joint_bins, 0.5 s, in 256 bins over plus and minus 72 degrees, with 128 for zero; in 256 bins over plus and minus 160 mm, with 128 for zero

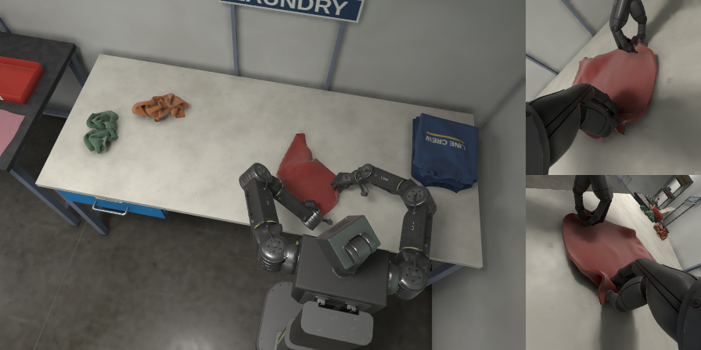R joints 83 14 -130 62 -22 33 95, 543 -23 814, 0 1 -100, 2 100 1, 1, tips 15 39 100, 19 52 105, 4 53 105, -11 49 102, -23 50 92. L joints 80 26 -130 120 22 -78 128, 403 91 814, 1 0 -100, -99 -15 -1, 1, tips 14 -39 100, 18 -52 105, 3 -52 104, -10 -47 102, -23 -49 92. Torso joints 763. Base. Camera -287 199 2467, 45 7 -89, 20 -98 2

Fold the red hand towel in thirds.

133 130 126 137 126 121 129 0 128 129 128 127 127 127 128 128 128 128 128 128 128 127 128 131 129 128 131 131 127 128 0 128 127 127 128 129 128 128 129 128 128 129 128 128 130 128 129 128 128 128
